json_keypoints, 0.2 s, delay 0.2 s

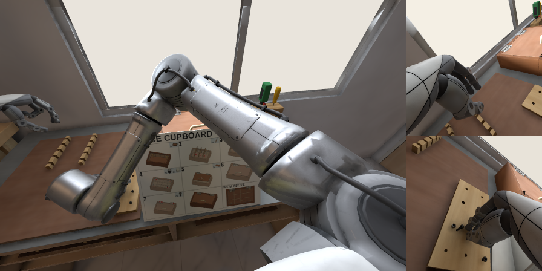R 544 71 49, 0 0 -100, 84 -54 0, 0, tips 17 42 135, 26 56 136, 7 58 136, -11 44 68. L 763 195 261, 0 -29 -96, -66 71 -22, 24, tips 15 -30 134, 26 -70 135, 6 -70 136, -11 -44 71. Base. Head -30 41. Camera 130 -40 589, 65 -38 -66, -50 -87 0
{"right": {"points": [543.3, 70.9, 168.8, 535.2, 76.2, 48.8, 552.0, 65.4, 48.8], "thumb": [17.0, 41.7, 134.6], "index": [26.5, 56.3, 135.5], "middle": [7.2, 58.2, 135.8], "ring": [-10.9, 43.6, 68.2]}, "left": {"points": [762.6, 230.0, 375.8, 748.5, 210.5, 256.2, 777.8, 178.8, 266.1], "thumb": [15.2, -29.9, 133.8], "index": [26.1, -70.4, 135.5], "middle": [6.5, -70.3, 135.6], "ring": [-10.6, -43.7, 71.2]}, "base": [0.0, 0.0, 0.000], "head": [-0.525, 0.717]}

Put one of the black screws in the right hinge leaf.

{"right": {"points": [543.3, 70.7, 182.2, 535.1, 75.9, 62.2, 551.9, 65.1, 62.2], "thumb": [17.8, 45.4, 133.7], "index": [25.9, 54.4, 134.9], "middle": [7.0, 55.8, 134.8], "ring": [-10.9, 43.6, 68.7]}, "left": {"points": [762.6, 230.1, 375.8, 748.5, 210.5, 256.2, 777.8, 179.0, 266.0], "thumb": [14.9, -30.1, 133.8], "ring": [-10.6, -43.7, 71.3]}, "base": [0.1, 0.2, 0.000]}
